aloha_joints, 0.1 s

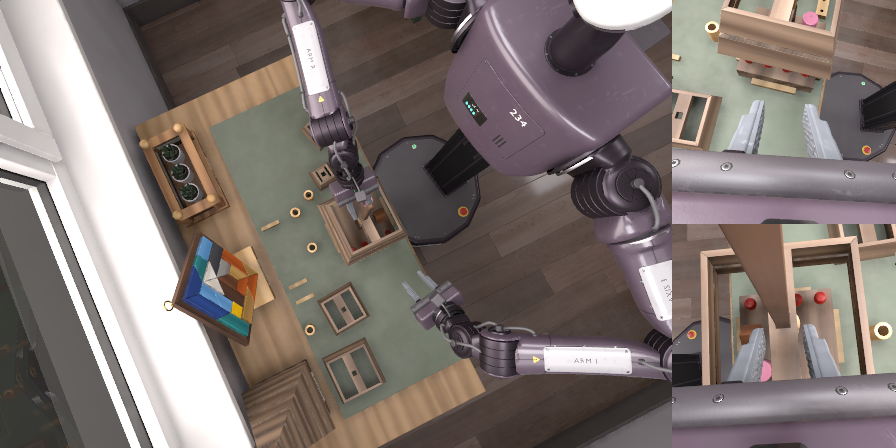R joints 84 48 -111 119 -35 -6 -109, 396 -22 195, 9 56 -82, 99 -16 0, 36. L joints 84 79 -104 114 -47 25 38, 397 203 234, 0 -67 -74, -100 0 0, 36. Torso joints 819. Base. Camera 537 63 1191, -7 -10 -99, -82 58 0
[1.469, 1.379, -1.818, 1.998, -0.829, 0.442, 0.661, 0.33, 1.466, 0.841, -1.935, 2.072, -0.611, -0.103, -1.902, 0.32, 0.819, 0.000, 0.000, 0.000]

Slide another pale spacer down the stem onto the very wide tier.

[1.469, 1.379, -1.818, 2.000, -0.829, 0.441, 0.662, 0.33, 1.482, 0.871, -1.930, 2.097, -0.625, -0.093, -1.899, 0.32, 0.819, 0.000, 0.000, 0.000]
